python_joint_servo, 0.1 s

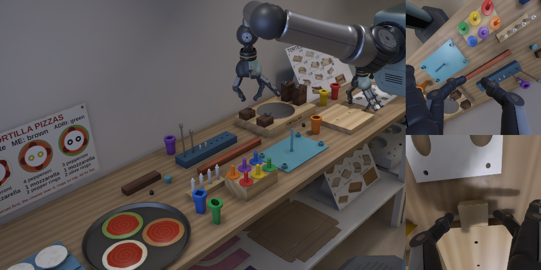R joints 91 61 -125 107 -57 -10 -46, 429 -362 44, 0 -1 -100, -100 0 0, 75, tips 0 -47 145, 23 101 131, 0 46 147, -23 98 133. L joints 132 57 -129 113 -80 19 10, 477 349 309, 1 -1 -100, 64 76 0, 26, tips 0 23 145, 23 -102 129, 0 -21 146, -23 -101 130. Torso joints 873. Base. Camera -544 1423 949, 68 -56 -47, -66 -74 -8
right.servo_j([1.580, 1.061, -2.181, 1.873, -0.995, -0.172, -0.808])
right.gripper.move(0.075)
right.move_thumb(0.000, -0.047, 0.145)
right.move_index(0.023, 0.101, 0.131)
right.move_middle(0.000, 0.046, 0.147)
right.move_ring(-0.023, 0.098, 0.133)
left.servo_j([2.301, 1.002, -2.243, 1.966, -1.388, 0.326, 0.167])
left.gripper.move(0.026)
left.move_thumb(0.000, 0.023, 0.145)
left.move_index(0.023, -0.102, 0.129)
left.move_middle(0.000, -0.021, 0.146)
left.move_ring(-0.023, -0.101, 0.130)
torso.move(0.873)
base.move(0.000, 0.000, 0.000)

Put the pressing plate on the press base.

right.servo_j([1.504, 1.065, -2.122, 1.847, -0.988, -0.199, -0.833])
right.gripper.move(0.076)
right.move_thumb(0.000, -0.048, 0.145)
right.move_index(0.023, 0.104, 0.129)
right.move_ring(-0.023, 0.102, 0.129)
left.gripper.move(0.027)
left.move_ring(-0.023, -0.103, 0.129)
